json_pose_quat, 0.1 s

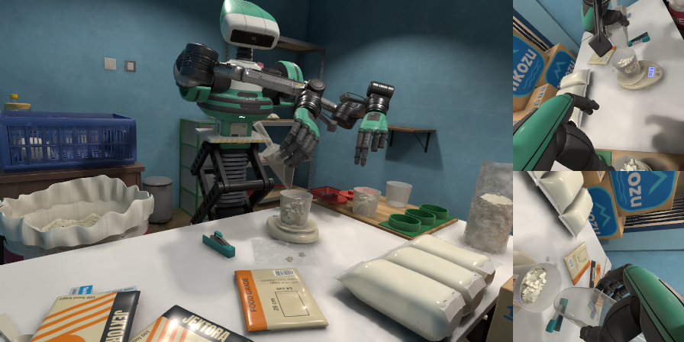R 614 -151 952, -12 -62 -77, 99 -17 -2, 51, tips 17 12 125, 21 78 126, 4 77 126, -13 76 122, -27 75 109. L 591 136 943, -1 1 -100, -60 80 1, 96, tips 15 12 123, 24 -106 124, 6 -106 126, -10 -40 66, -21 -39 60. Base. Camera 1207 -572 1083, -85 49 -22, 48 87 7
{"right": {"position": [0.614, -0.151, 0.952], "rotation": [0.210, 0.716, 0.611, -0.265], "gripper": 0.051, "thumb": [0.017, 0.012, 0.125], "index": [0.021, 0.078, 0.126], "middle": [0.004, 0.077, 0.126], "ring": [-0.013, 0.076, 0.122], "little": [-0.027, 0.075, 0.109]}, "left": {"position": [0.591, 0.136, 0.943], "rotation": [0.004, 0.316, -0.949, -0.005], "gripper": 0.096, "thumb": [0.015, 0.012, 0.123], "index": [0.024, -0.106, 0.124], "middle": [0.006, -0.106, 0.126], "ring": [-0.010, -0.040, 0.066], "little": [-0.021, -0.039, 0.060]}, "base": [0.000, 0.000, 0.000]}

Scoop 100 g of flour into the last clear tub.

{"right": {"position": [0.614, -0.151, 0.951], "rotation": [0.209, 0.716, 0.611, -0.265], "gripper": 0.036, "thumb": [0.019, 0.068, 0.103], "index": [0.020, 0.046, 0.116], "middle": [0.004, 0.059, 0.120], "ring": [-0.012, 0.070, 0.120], "little": [-0.027, 0.072, 0.109]}, "left": {"thumb": [0.015, 0.013, 0.122], "middle": [0.006, -0.107, 0.125]}}
